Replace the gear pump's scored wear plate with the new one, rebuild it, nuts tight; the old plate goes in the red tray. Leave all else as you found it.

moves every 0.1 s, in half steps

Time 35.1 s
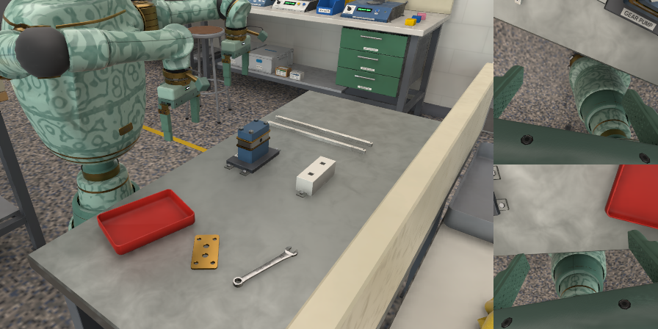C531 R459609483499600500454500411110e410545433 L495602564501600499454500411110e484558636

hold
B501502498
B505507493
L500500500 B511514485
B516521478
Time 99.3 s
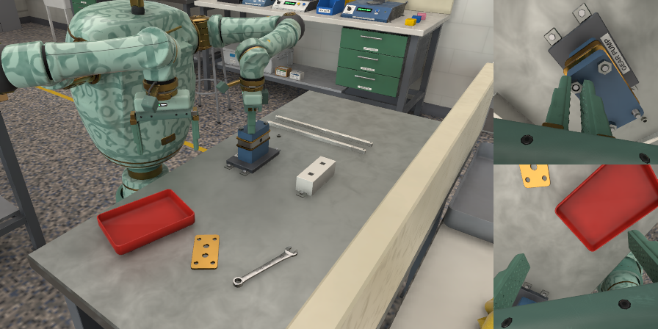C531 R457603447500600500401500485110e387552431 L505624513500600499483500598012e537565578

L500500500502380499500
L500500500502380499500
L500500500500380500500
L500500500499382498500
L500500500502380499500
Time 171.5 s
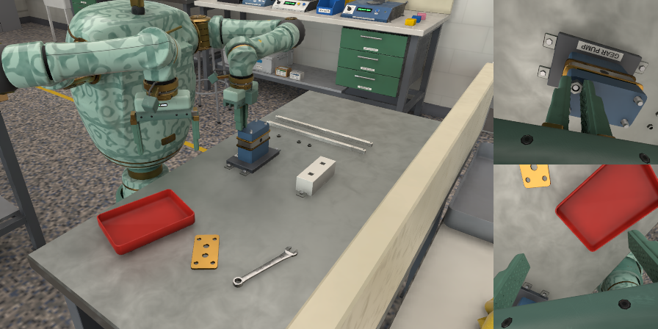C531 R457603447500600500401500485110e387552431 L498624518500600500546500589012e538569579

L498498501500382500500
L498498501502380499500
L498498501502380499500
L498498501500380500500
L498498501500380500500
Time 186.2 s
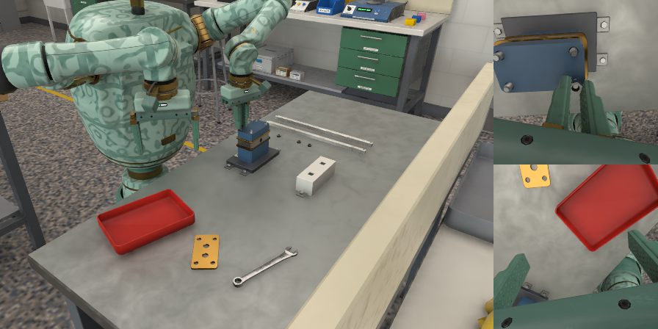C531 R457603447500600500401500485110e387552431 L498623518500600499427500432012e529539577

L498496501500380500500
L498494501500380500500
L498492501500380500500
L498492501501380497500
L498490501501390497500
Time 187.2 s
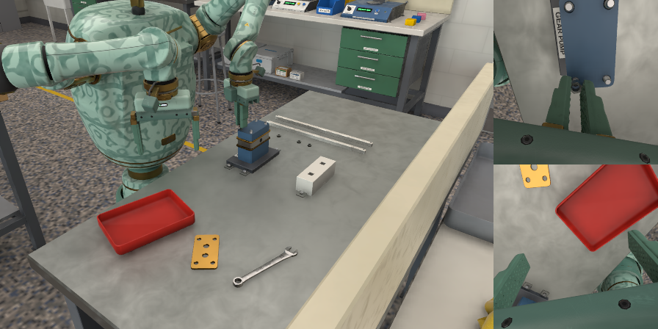C531 R457603447500600500401500485110e387552431 L498622518501600499558499419012e515522573

hold
hold
L508484507500518500500
L519470519500536500500
L542478541500562500500
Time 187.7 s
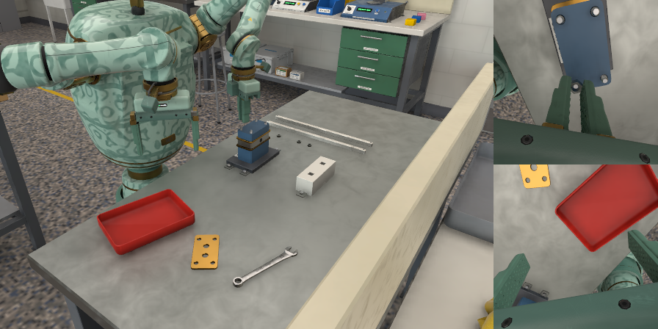C531 R457603446500600500401500485110e387552431 L501618521501600499541499409012e517522577

L564494561500588500500e574558597
L576504571501600502500e586594615
L579506573500602500500e564594618
L580506575501604497500e537580609
L578508574501604497500
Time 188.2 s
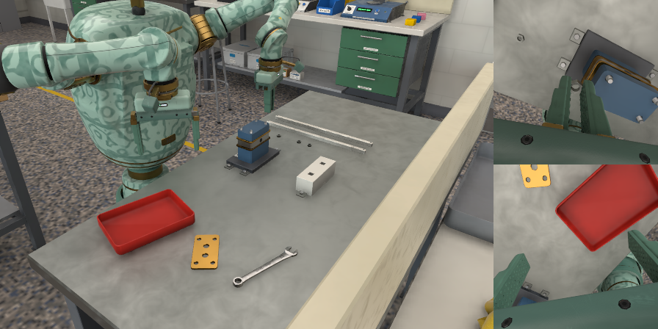C531 R457603447500600500401500485110e387552431 L522618540500600498451499413012e534542607

L576520571502604499500
L572536568502606499500
L561558556502606499500
L546578544500604500500
L527594526499602498500
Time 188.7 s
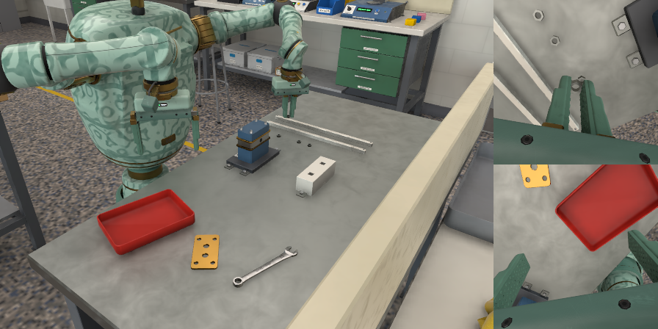C531 R457603447500600500401500485110e387552431 L538633555499600499400499492012e535562626

L514598513499598498500
L505582504499580498500e507534487
L498562501500558500500
L497542499500532500500
L498528501
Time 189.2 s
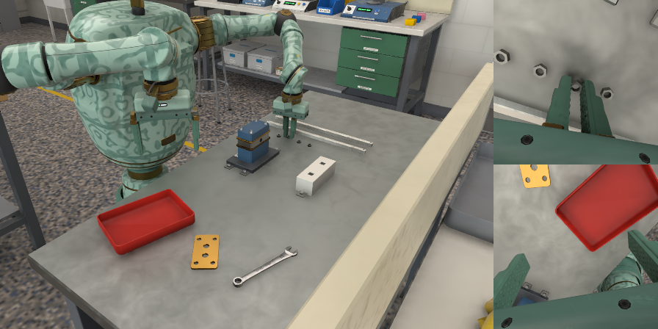C531 R457603447500600500401500485110e387552431 L539651556500600500411500545012e537571624

L500514500
hold
hold
hold
L498502501500500500513
hold
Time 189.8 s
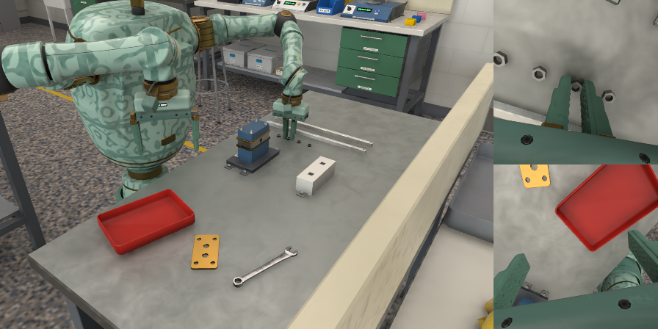C531 R457603447500600500401500485110e387552431 L539652556500600500411500545025e537572624

hold
hold
hold
L500498500
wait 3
L500476500
L500450500
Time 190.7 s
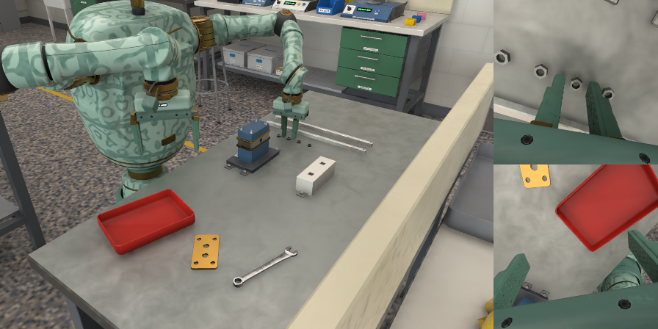C531 R457603447500600500401500485110e387552431 L539649556500600499411500545025e537571624

L498424501500504500500
L497406499500506500500
L492398493500508500500
L482400482500508500540
L462422461500508500540
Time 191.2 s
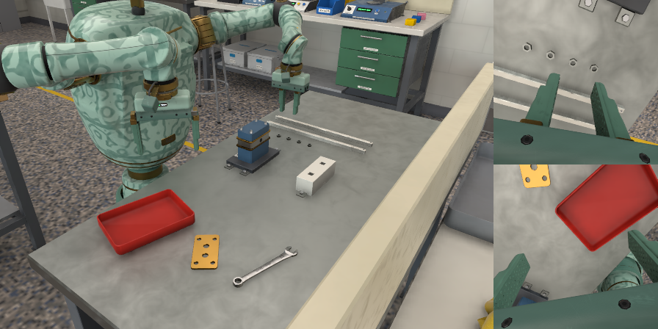C531 R457603447500600500401500485110e387552431 L536624553500600499414501551052e535562627

L441446440501508502540
L430470426501508502500e513458417
L425488422500508500500e510462407
L425494422500508500500
L426498424500506500500
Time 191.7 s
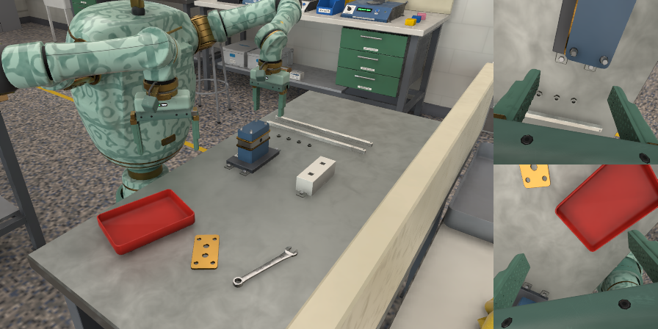C531 R457603447500600500401500485110e387552431 L517619533500600500418500557076e537552605

L431510430498506501500
L441522440498506501500
L466532466498504501500
L490538489498502501500
L498536501
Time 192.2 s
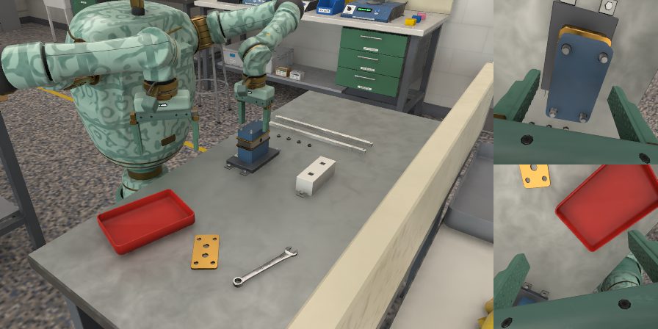C531 R457603447500600500401500485110e387552431 L508626523500600500420500560076e537553587

L499526503
L498514501
L500504500
hold
hold
L498498501500500500460
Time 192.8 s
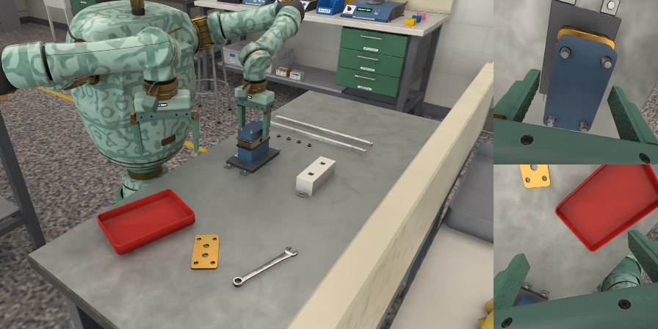C531 R457603447500600500401500485110e387552431 L508629523500600499420500560076e537555587

L498498501500500500460
L500500500500500500460
L500500500500500500490
L500500500500500500490
L500500500500500500490
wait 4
L500484500
L500466500
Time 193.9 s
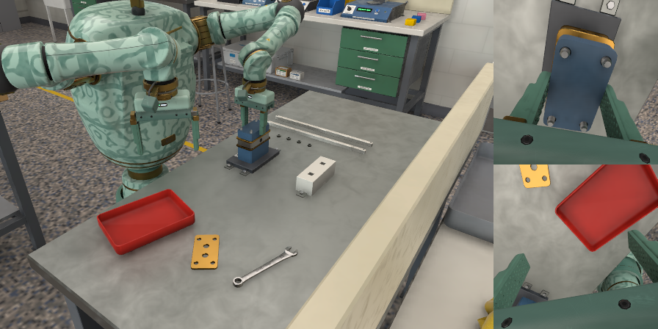C531 R457603447500600500401500485110e387552431 L508628523500600499420500560054e537555587

L498448501
L499436503
L507436517
L514448535
L526472563
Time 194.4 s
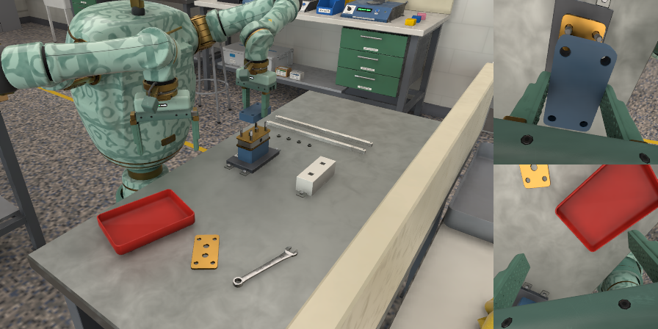C531 R457603446500600500401500485110e387552431 L509614527500600499420500560054e536547594

L537492582
L541502591
L542504593
L542504593
L542504593
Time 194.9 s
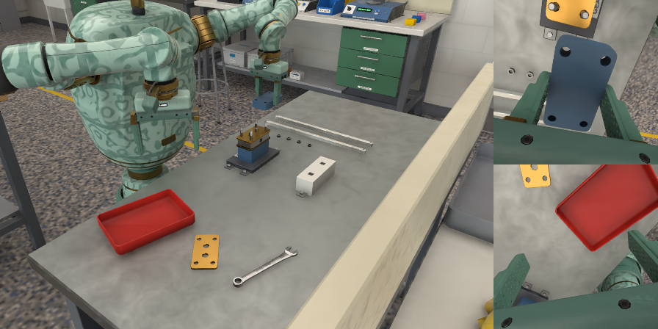C531 R457603447500600500401500485110e387552431 L520615550500600499420500560054e535554622

L540504594
L540508594
L541518591
L539528586
L531538572
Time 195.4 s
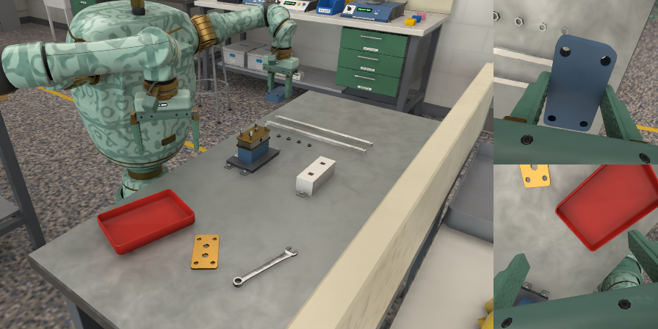C531 R457603447500600500401500485110e387552431 L531620575500600499420501560054e524568647

L524544555
L519548540
L513552529
L507554521
L504554516
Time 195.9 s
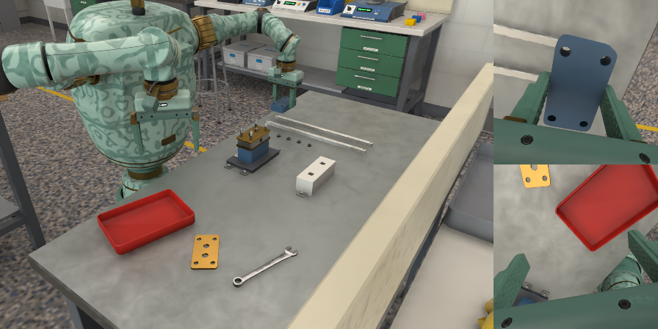C531 R457603447500600500401500485110e387552431 L536635585500600499420500560054e517575655

L502548508
L500538504
L498520501
hold
hold
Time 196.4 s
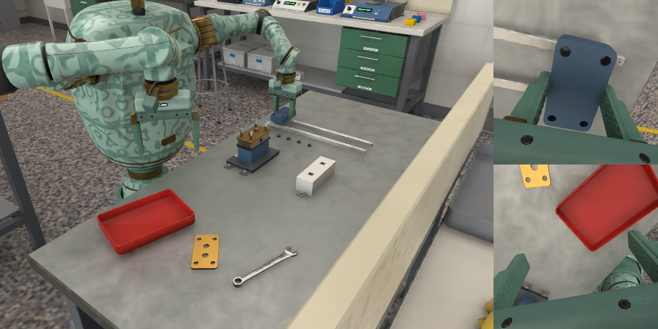C531 R457603447500600500401500485110e387552431 L537644586500600499420500560054e517576655

hold
hold
L500502500
L500508500
L498512501
L498510501
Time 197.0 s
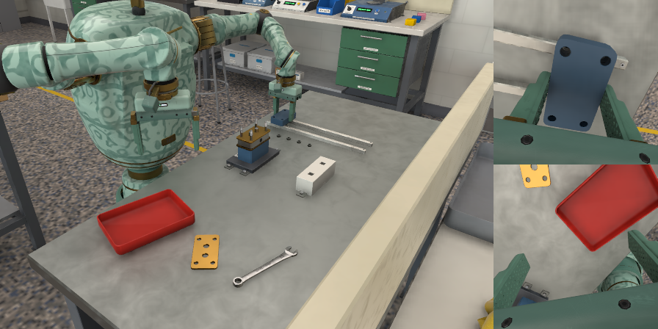C531 R457603447500600500401500485110e387552431 L537647586500600499420500560054e518576655

L498504501
hold
L498496501502500499500
hold
hold
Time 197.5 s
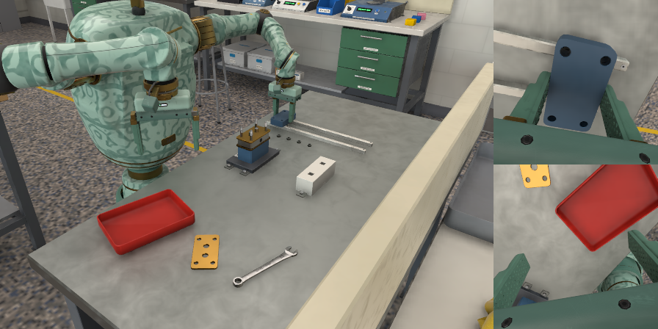C531 R457603447500600500401500485110e387552431 L537648586501600500420501560054e518576654

L498500501500500500518
hold
hold
hold
hold
hold
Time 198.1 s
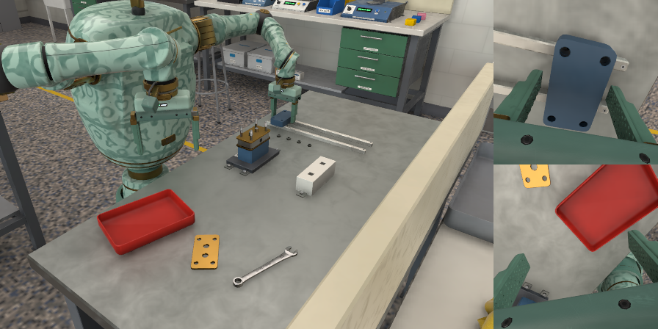C531 R457603447500600500401500485110e387552431 L537648586501600500420501560072e518576654

L500480500
L500458500
L495434496
L493418488
L488414473
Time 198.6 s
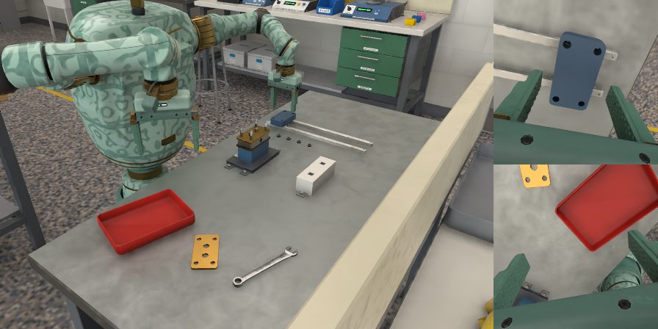C531 R457603447500600500401500485110e387552431 L536635585501600499420501560072e517575655

L478420455501502502504
Re501500502 L468436435e544456447
L463456422500500500500e549448429
L460474415e550448419
L458488411e547456410
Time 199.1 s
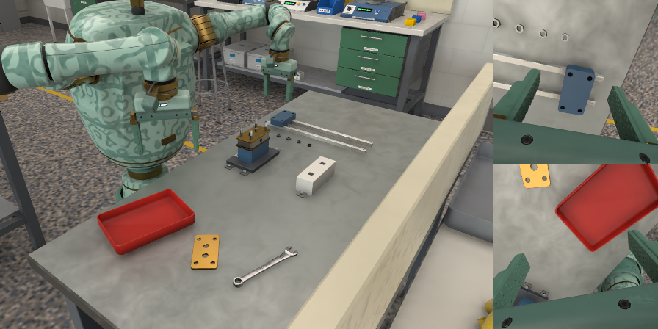C531 R457603447500600500401500485110e387552431 L528620567501600500420501560076e529564640

L456494408e542456403
L456498408
L456498408
L456498408496500502500
L456496408
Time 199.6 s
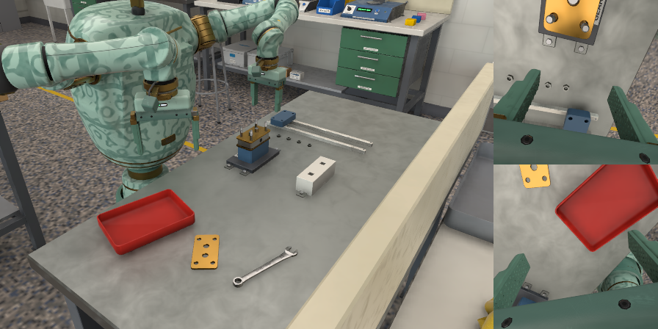C531 R457603447500600500401500485110e387552431 L517619543500600500420500560076e537554611

L457498410
L461512417
L466526427
L479544457
L492556484
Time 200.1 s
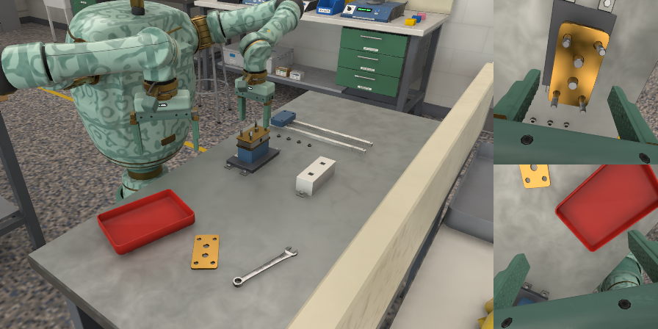C531 R457603446500600500401500485110e387552431 L508624523500600500420500560076e537553588

L499550498
L498536501
L498518501
hold
hold
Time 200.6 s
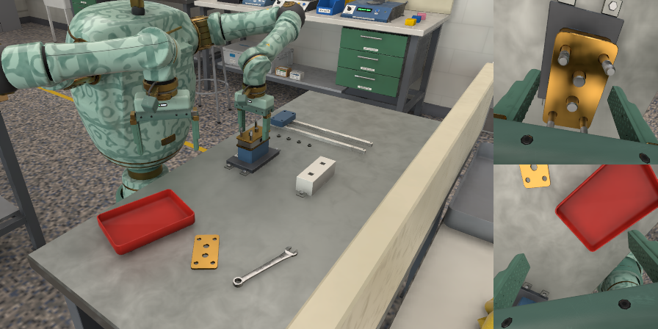C531 R457603447500600500401500485110e387552431 L508632523500600499420501560076e538559587

L501500502500500500460
L500500500500500500460
L498500501500500500460
L498498501500500500490
L498498501500500500490
L500498500500500500490
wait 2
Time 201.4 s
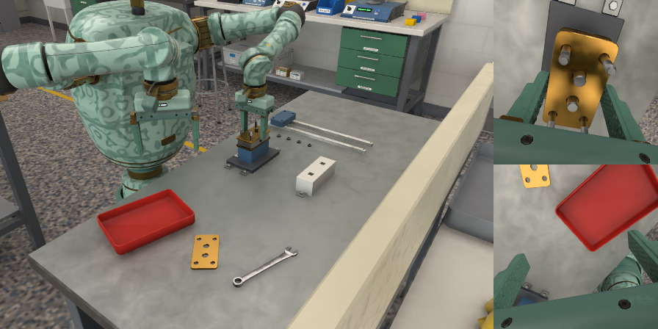C531 R457603447500600500401500485110e387552431 L508632523500600499420500560058e538559587

hold
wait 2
L498476501
L498454501
L498436501
L502428504
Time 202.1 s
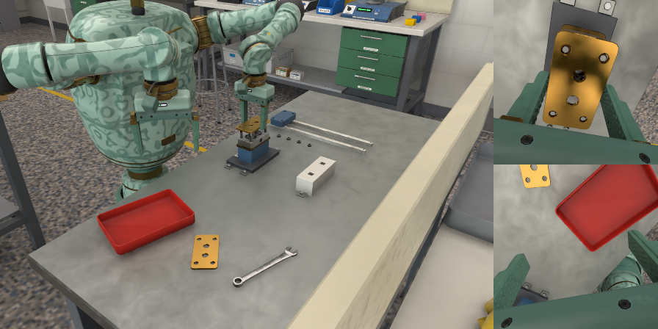C531 R457603447500600500401500485110e387552431 L507622523500600499420500560058e537554588

L512434514
L527450529
L548476549
L564496566
L570506574
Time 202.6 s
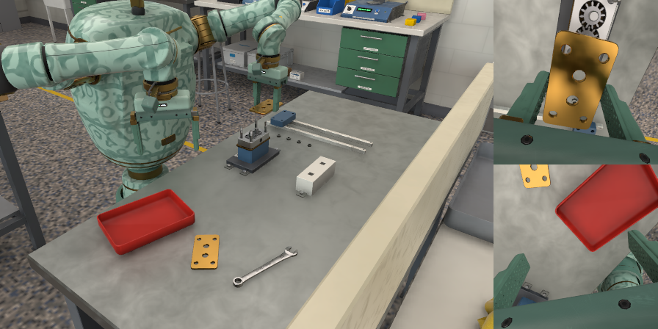C531 R457603447500600500401500485110e387552431 L519614535499600499420500560058e537551603

L573508574
L573508574
L573508574
L572510573
L570514574
